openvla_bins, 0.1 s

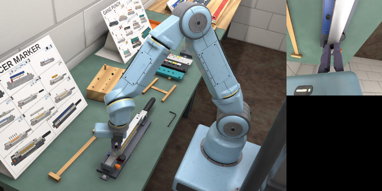R -90 173 1011, -9 78 62, 100 5 8, 8. Base. Camera 1717, 9 -78 -62

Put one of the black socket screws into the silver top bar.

127 129 127 124 163 155 1 128 128 128
